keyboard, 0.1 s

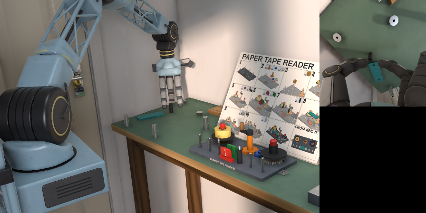R -3 556 1751, 1 100 0, 1 0 -100, 26, tips 0 -26 158, 30 125 157, 0 24 160, -30 125 157. Base. Camera 621, -3 32 95, 100 9 0

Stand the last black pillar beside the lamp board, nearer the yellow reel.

> a1 f2 w2
